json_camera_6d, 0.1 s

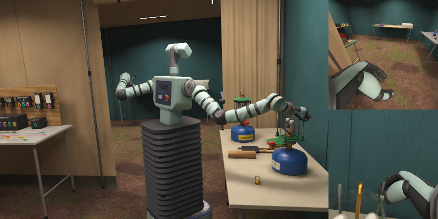R 725 52 1327, 50 66 56, 84 -19 -51, 0, tips 14 36 103, 18 47 103, 3 47 102. L -252 -170 2366, 71 65 27, 40 -5 -91, 30, tips 13 -18 104, 18 -61 105, 3 -60 105. Base. Camera 638, -7 -98 -18
{"right": {"position": [0.725, 0.052, 1.327], "rotation": [0.233, -0.727, 0.646, 0.836, -0.189, -0.515], "gripper": 0.000, "thumb": [0.014, 0.036, 0.103], "index": [0.018, 0.047, 0.103], "middle": [0.003, 0.047, 0.102]}, "left": {"position": [-0.252, -0.170, 2.366], "rotation": [0.585, -0.755, 0.296, 0.400, -0.049, -0.915], "gripper": 0.030, "thumb": [0.013, -0.018, 0.104], "index": [0.018, -0.061, 0.105], "middle": [0.003, -0.060, 0.105]}, "base": [0.000, 0.000, 0.000]}

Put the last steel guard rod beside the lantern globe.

{"right": {"position": [0.727, 0.057, 1.330], "rotation": [0.231, -0.727, 0.647, 0.835, -0.193, -0.515], "gripper": 0.000, "thumb": [0.013, 0.037, 0.103], "index": [0.018, 0.047, 0.103], "middle": [0.003, 0.046, 0.101]}, "left": {"position": [-0.252, -0.171, 2.366], "rotation": [0.585, -0.755, 0.297, 0.401, -0.050, -0.915], "gripper": 0.030, "thumb": [0.013, -0.018, 0.104], "index": [0.018, -0.060, 0.105], "middle": [0.003, -0.061, 0.105]}, "base": [0.000, 0.000, 0.001]}
